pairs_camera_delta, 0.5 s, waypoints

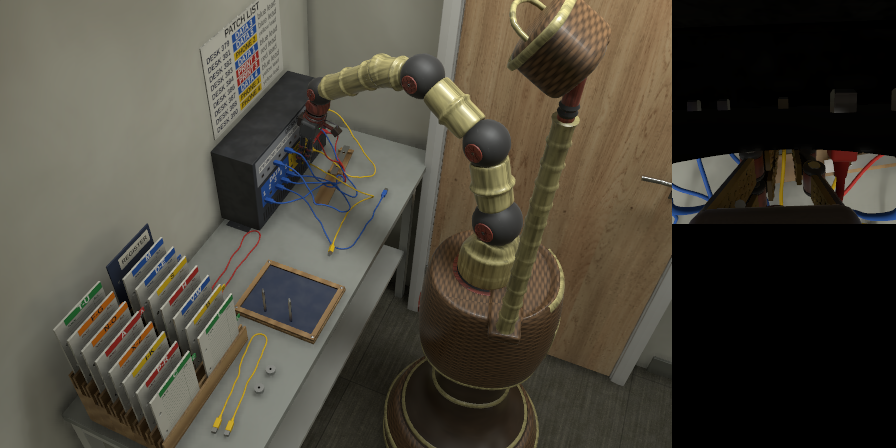R -100 -214 2188, -20 63 75, 41 -64 65, 13. Camera 2308, 0 -71 -71

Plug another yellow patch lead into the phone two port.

position x=-2 y=+0 z=+1 rotation rx=+0.6 ry=-0.8 rz=+0.8 grip=-13
